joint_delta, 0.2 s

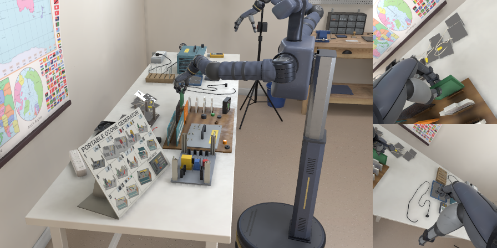R joints 40 124 -11 118 118 -69 19, 362 -411 441, 0 0 -100, 100 0 0, 96, tips 15 -12 123, 21 106 124, 4 106 125, -13 107 122, -28 104 102. L joints 83 -3 -93 60 48 -75 81, 659 -72 126, 0 0 -100, -98 -18 0, 3, tips 15 -38 124, 23 -56 125, 7 -56 125, -9 -40 60, -21 -40 54. Torso joints 818. Base. Camera -45 1949 909, 29 -86 -42, -95 -32 0

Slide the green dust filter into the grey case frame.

R505499493505497503502500 L534508526520521464483497t502482493i498510496m498508496r500499497l500499498 T503 B500500500
